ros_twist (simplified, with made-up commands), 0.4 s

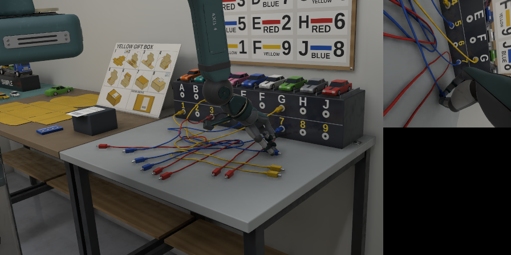R 616 -39 15, 28 -44 -85, 85 53 1, 0, tips 15 38 124, 16 58 126, 6 44 71. Base. Camera -28 -909 407, 41 87 -28, 89 -44 -7

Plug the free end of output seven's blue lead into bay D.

twist: {linear: {x: 0.000, y: 0.020, z: 0.078}, angular: {x: 0.00, y: 0.01, z: 0.04}}
gripper: {position: 0.000}
thumb: {thumb_x: 0.000, thumb_y: -0.007, thumb_z: 0.004}
index: {index_x: -0.002, index_y: 0.009, index_z: 0.007}
middle: {middle_x: 0.000, middle_y: 0.000, middle_z: -0.006}
cmd_vel: {linear: {x: 0.000, y: 0.000}, angular: {z: 0.000}}
